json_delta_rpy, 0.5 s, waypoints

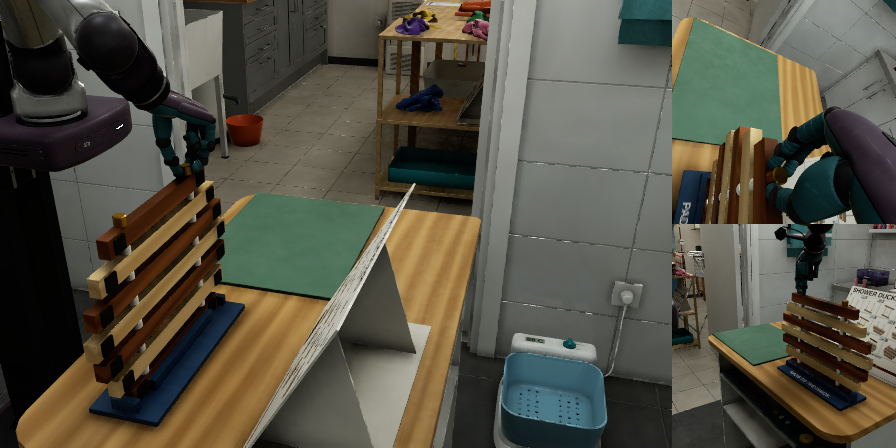R 497 -253 296, 0 0 -100, 42 91 0, 12, tips 15 32 124, 24 59 126, 6 59 125, -10 41 66, -21 39 59. Base. Camera 1010 -1160 689, -26 86 -44, 96 28 0

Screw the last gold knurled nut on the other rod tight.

{"arm": {"position": {"x": 0.2, "y": 0.3, "z": -0.3}, "grip": 0.00, "thumb": {"thumb_x": 2.2, "thumb_y": 21.7, "thumb_z": -7.4}, "index": {"index_x": -2.3, "index_y": -12.8, "index_z": -4.8}, "middle": {"middle_x": -0.5, "middle_y": -12.4, "middle_z": -5.4}, "ring": {"ring_x": 0.0, "ring_y": 0.0, "ring_z": -5.1}, "little": {"little_x": 0.7, "little_y": 0.4, "little_z": -4.9}}, "base": {"forward": 0.0, "left": 0.1, "turn_left": 0.0}}
